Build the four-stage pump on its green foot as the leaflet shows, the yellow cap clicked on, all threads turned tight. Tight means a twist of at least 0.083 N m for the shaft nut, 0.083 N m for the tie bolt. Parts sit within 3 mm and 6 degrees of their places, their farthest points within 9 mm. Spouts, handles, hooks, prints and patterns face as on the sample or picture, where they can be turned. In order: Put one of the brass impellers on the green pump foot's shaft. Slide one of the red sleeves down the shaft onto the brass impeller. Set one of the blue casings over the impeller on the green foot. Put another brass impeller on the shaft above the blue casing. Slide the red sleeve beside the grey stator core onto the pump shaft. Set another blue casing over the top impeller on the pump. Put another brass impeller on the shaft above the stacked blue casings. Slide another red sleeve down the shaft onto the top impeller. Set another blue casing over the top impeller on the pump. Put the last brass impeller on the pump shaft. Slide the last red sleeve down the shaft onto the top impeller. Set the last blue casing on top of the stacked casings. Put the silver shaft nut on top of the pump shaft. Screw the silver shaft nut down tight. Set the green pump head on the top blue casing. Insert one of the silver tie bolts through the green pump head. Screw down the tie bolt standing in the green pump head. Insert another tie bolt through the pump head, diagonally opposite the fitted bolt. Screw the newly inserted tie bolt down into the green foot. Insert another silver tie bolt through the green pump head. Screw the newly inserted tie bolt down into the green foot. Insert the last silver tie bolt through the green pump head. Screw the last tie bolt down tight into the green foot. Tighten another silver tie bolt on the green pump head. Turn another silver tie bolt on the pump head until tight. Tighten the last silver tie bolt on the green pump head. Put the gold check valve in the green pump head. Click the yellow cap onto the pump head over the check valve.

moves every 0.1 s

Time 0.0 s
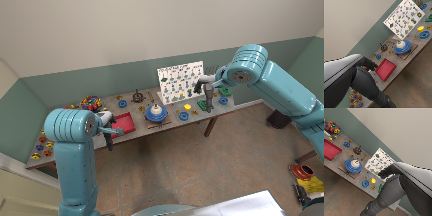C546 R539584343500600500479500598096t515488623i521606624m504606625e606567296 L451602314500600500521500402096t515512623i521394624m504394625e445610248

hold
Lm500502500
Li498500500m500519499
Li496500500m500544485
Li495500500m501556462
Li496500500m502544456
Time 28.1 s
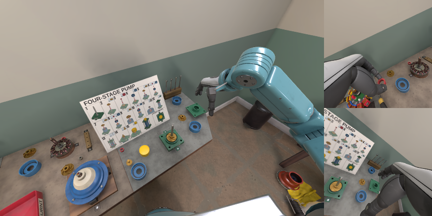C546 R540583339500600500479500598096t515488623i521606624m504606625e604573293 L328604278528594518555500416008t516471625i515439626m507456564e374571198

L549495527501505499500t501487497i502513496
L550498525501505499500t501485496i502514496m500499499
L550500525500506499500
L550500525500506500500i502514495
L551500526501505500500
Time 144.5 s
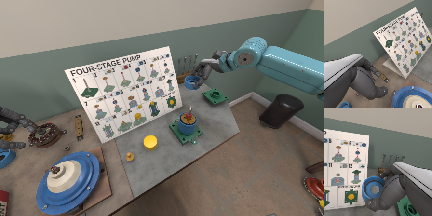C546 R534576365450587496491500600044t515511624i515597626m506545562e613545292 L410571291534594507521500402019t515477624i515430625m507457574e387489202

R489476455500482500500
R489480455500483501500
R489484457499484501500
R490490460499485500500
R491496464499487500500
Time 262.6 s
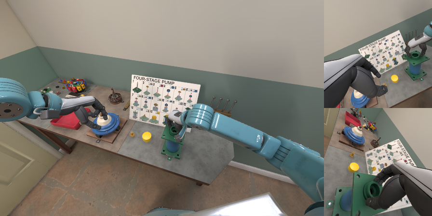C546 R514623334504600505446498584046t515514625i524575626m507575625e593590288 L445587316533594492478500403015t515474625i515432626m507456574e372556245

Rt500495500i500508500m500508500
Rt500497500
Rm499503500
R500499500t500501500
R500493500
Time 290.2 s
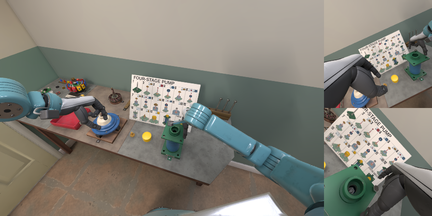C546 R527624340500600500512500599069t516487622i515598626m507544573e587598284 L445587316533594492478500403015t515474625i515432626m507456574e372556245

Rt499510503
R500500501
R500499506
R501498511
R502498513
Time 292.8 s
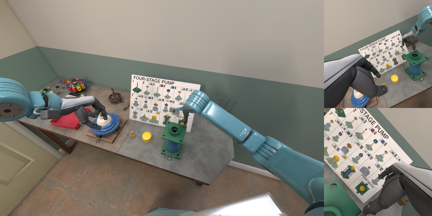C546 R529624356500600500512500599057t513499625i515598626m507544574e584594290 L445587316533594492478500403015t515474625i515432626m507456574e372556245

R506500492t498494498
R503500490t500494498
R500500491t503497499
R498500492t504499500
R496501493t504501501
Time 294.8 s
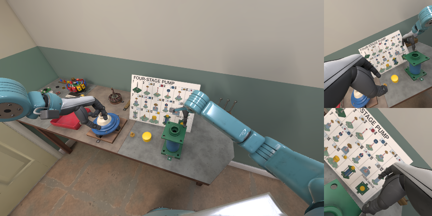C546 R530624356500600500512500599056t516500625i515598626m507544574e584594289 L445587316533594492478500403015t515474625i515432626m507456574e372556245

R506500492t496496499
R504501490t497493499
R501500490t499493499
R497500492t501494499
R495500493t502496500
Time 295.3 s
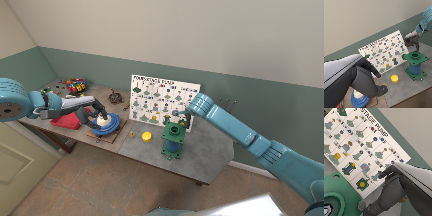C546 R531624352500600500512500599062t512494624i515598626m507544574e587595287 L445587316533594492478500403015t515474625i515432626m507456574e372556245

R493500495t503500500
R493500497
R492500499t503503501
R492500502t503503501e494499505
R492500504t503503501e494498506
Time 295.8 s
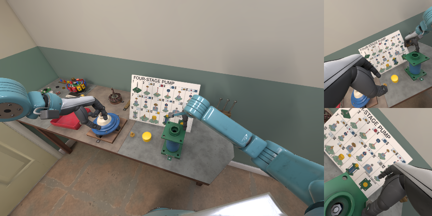C546 R527625350500600500512500599063t514493624i515598626m507544574e584596288 L445587316533594493478500402015t515474625i515432626m507456574e372556246

R494500506t503504501
R496500508t502505501
R498500509
R501500509t499505501
R504500508
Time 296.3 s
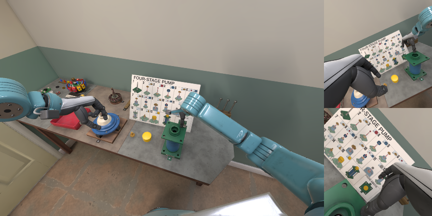C546 R525624354500600500512500599061t518495625i515598626m507544574e582595290 L445587316533594493478500403015t515474625i515432626m507456574e372556245

R507500507t497503500
R509500505
R511500502t495501500
R511501498t494498499
R508500494
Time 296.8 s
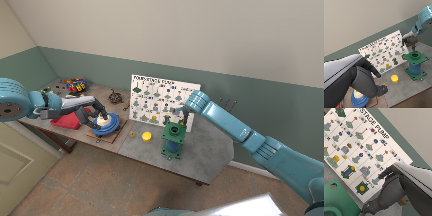C546 R530624356500600500512500599056t516500625i515598626m507544574e585594290 L445587316533594492478500403015t515474625i515432626m507456574e372556245

R506501492t497496499
R504501491t498493499
R501500490t499493499
R497500491t501494499
R495500493t502496499
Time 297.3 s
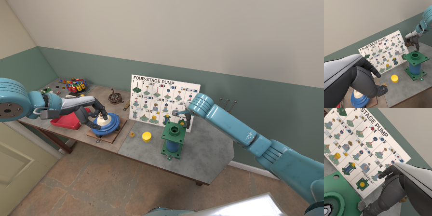C546 R531624352500600500512500599060t512495624i515598626m507544574e587595287 L445587316533594492478500403015t515474625i515432626m507456574e372556245

R493500495
R492500497t502501501
R492500499t502502501
R492500502t503504501
R493500504
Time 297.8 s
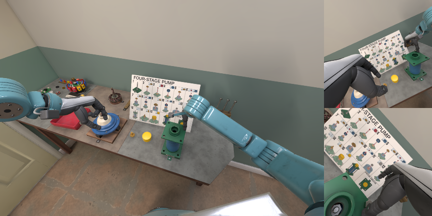C546 R527625350500600500512500599063t514493624i515598626m507544574e584596288 L445587316533594493478500403015t515474625i515432626m507456574e372556246

R494500506t502504501
R496500508
R498500509t501505501
R499500509t500505501
R497499507t499505501
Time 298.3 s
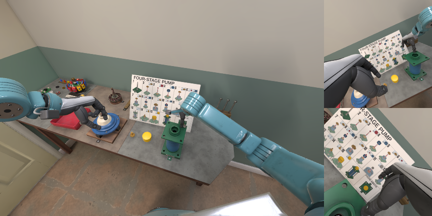C546 R525624354500600500512500599061t518495624i515598626m507544574e581595290 L445587316533594493478500403015t515474625i515432626m507456574e372556245

R496499505t498503501
Rt498501500
Rt499498500
Rt499497499
hold
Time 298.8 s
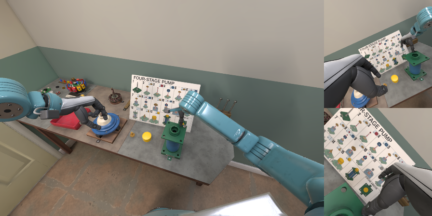C546 R524624355500600500512500599060t515496625i515598626m507544574e580595291 L445587316533594492478500403015t515474625i515432626m507456574e372556245

R501500500
R505501501
R509501501
R510501502
R510500502
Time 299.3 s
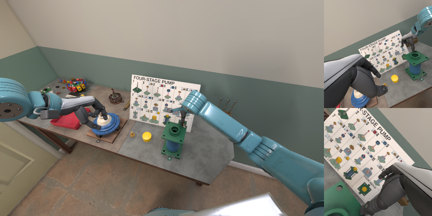C546 R527624356500600500512500599060t521496625i515598626m507544574e582595290 L445587316533594492478500403015t515474625i515432626m507456574e372556245

R511500500t494500500
R512500498t491499500
R510501494t489496499
R506501491e510498496
R502501490t495493498
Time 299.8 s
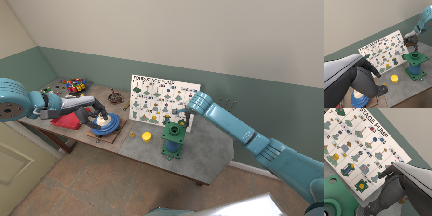C546 R531624354500600500512500599059t511497625i515598626m507544574e586594288 L445587316533594492478500403015t515474625i515432626m507456574e372556245

R500500491t498494498
R498500492t501496499
R496500493t503499500
R497500493t504502501
R500499493t504502501
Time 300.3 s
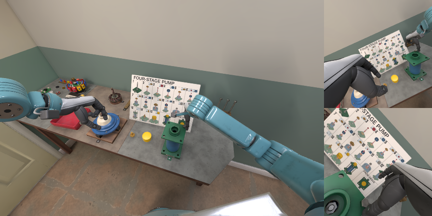C546 R530624350500600500512500599062t513494624i515598626m507544574e587595287 L445587316533594492478500403015t515474625i515432626m507456574e372556245

R502499495
Rt501501500
hold
hold
R501491501
R505484502t500503500i500498500
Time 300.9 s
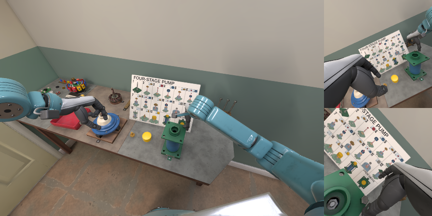C546 R531624349500600500512500599061t515495624i515598626m507544574e588595287 L445587316533594492478500403015t515474625i515432626m507456574e372556245

R516484506500498500500t500509500i500492500
R529489510500496500500t500513500i500489500
R540494514500494500500t500512500i500489500
R545497517500494500500t500512500i500489500
R547499519500494500500t500512500i500489500
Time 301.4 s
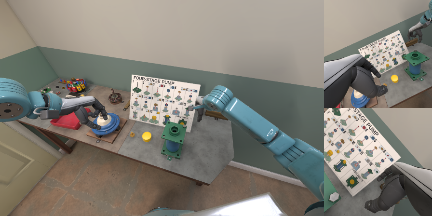C546 R546618355500600500505500600040t515509624i515585626m507544574e600588285 L445587316533594493478500403015t515474625i515432626m507456574e372556245

R547500521500493500500t500511500i500489500
R546499524500493500500t500510500i500490500
R544499527500493500500t500503500i500494500
R541499531500493500500t500502500i500496500
R538499534500493500500t500498500
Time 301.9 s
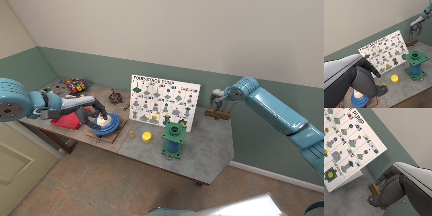C546 R570617369500600499492501600022t515521624i515572626m507544574e609579283 L445587316533594493478500402015t515474625i515432626m507456574e372556245

R535500536501494500500t500503499i500494499m500500499
R533500537501494500500t500501500i500499500m499500500
R530500536500494499500t500503500i500497500
R526500534500494499500i500502500
R522500530501495499500
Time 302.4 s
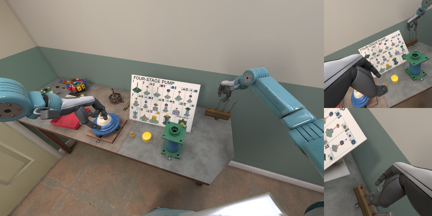C546 R586617388500600499480501598018t515523624i515569626m506544574e603574294 L445587316533594493478500402015t515474625i515432626m507456574e372556245

R519500526501496499500
R516500522500497499500
R512500517500497500500
R507500509
R503500503
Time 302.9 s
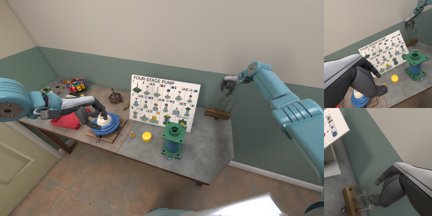C546 R593617398499600500475500597019t515523624i515570625m506544574e594567304 L445587316533594493478500402015t515474625i515432626m507456574e372556245

hold
hold
hold
R500507499500501499500
R499514499500502499500
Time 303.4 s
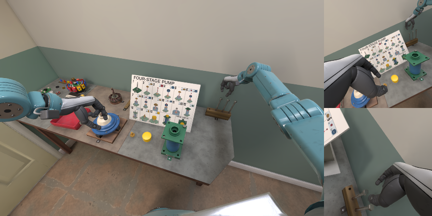C546 R593619398501600500476500597019t515523624i515570625m506544574e593568304 L445587316533594492478500403015t515474625i515432626m507456574e372556245

R498517499500502500500
R498517499
R498516499
R498514499
R499510500
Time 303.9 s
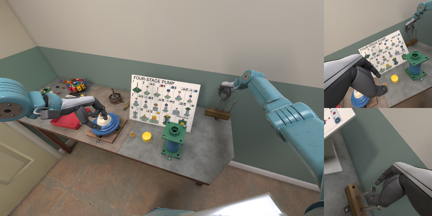C546 R592627397500600500477500597019t515523624i515570625m506544574e591571304 L445587316533594492478500403015t515474625i515432626m507456574e372556245

R499508500
hold
R500502500
hold
Rt500505500i499496500
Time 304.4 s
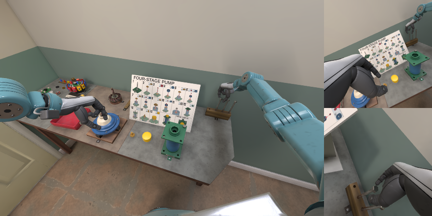C546 R592629397500600500477500597019t515523624i515570625m506544574e590571304 L445587316533594492478500403015t515474625i515432626m507456574e372556245

hold
Ri500496500
Rt500504500i500495500
Rt500504500i500495500
Rt500504500i500495500
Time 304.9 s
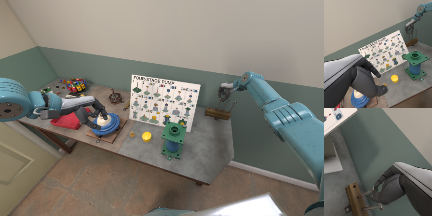C546 R592629397500600500477500597008t515530624i515563626m506544574e590571304 L445587316533594492478500403015t515474625i515432626m507456574e372556245

Rt500504500i501495500
Rt500504500i501495500
Rt500502500
Rt500503499i500496499m500500499
R500500500t501508497i501492497m501500497
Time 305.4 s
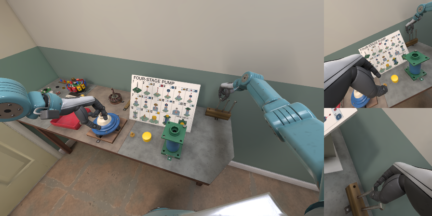C546 R592629397500600500477500597005t515532625i516560626m506544574e590571304 L445587316533594492478500403015t515474625i515432626m507456574e372556245

Rt501512496i501489496
Rm500500497
Rt501512496i502489496m500500497
Rt501512497m500500497
Rm500500497
Rm500500497
R500499500
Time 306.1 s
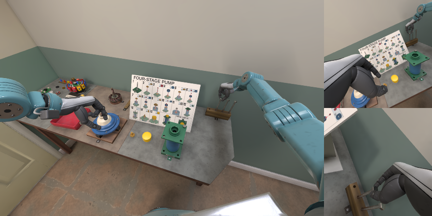C546 R592629397500600500477500597004t515533624i516559625m506544568e590571304 L445587316533594492478500403015t515474625i515432626m507456574e372556245

R500495500m500500497
R500490500
R500484500
R500478500m500500497
R499470500
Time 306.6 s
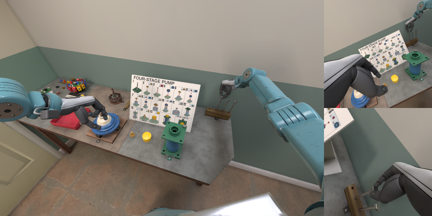C546 R592622397500600500477500597004t515533624i516559625m507544565e593570304 L445587316533594492478500403015t515474625i515432626m507456574e372556245

R498466498
R495465496500499500500
R492467494500498500500
R487468490500497500500e514494494
R482470486500496500500e515495492
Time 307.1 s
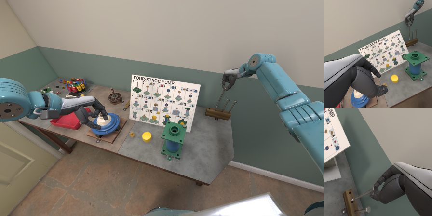C546 R589605395501600500474500597004t515533624i516559625m507544563e599567301 L445587316533594492478500403015t515474625i515432626m507456574e372556245

R476472482500494501500
R471474479500493501500
R467475475499492500500
R465476473499491500500
R462476471499490501500
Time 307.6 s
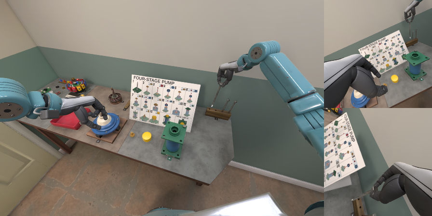C546 R573591383501600500462500593004t515533624i516559625m507544563e605566297 L445587316533594492478500403015t515474625i515432626m507456574e372556245

R461476470500490501500
R461477470500490500500
R461477471499490500500
R460478471499490501500
R460479471499490501500
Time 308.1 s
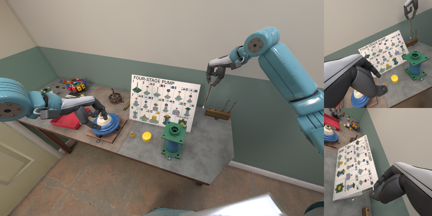C546 R553579367501600501446500584004t515533624i516559625m507544563e605566297 L445587316533594492478500403015t515474625i515432626m507456574e372556245

R460481470500490500500
R459484470500490500500
R459488469499490500500
R459492469499490500500
R460495469500490501500
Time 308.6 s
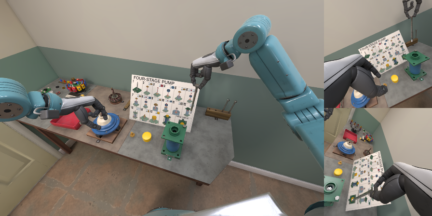C546 R532572351501600501432500573004t515533624i516559625m507544563e598566303 L445587316533594492478500403015t515474625i515432626m507456574e372556245

R460498470500490501500
R461500471499490500500
R462501472499491500500
R466504474500492500500
R470507477500493500500
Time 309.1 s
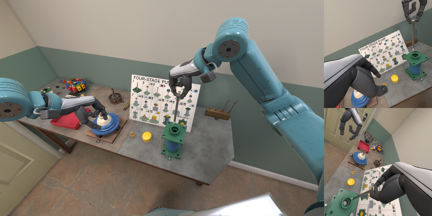C546 R512572335501600501421500561004t515533624i516559625m507544563e587568308 L445587316533594492478500403015t515474625i515432626m507456574e372556245

R475509481499494500500
R480512485499495501500
R485514488500496501500
R490515491500497500500t502512496m500501500
R494514495500498500500
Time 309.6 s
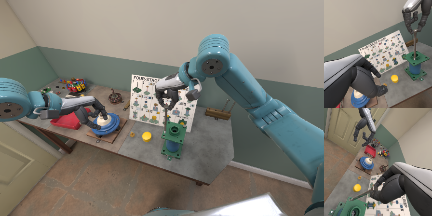C546 R502579328501600500416501554004t515533624i516559625m507545563e581572308 L445587316533594492478500403015t515474625i515432626m507456574e372556245

R496513497
R498511499
R500508500
R500505500
hold
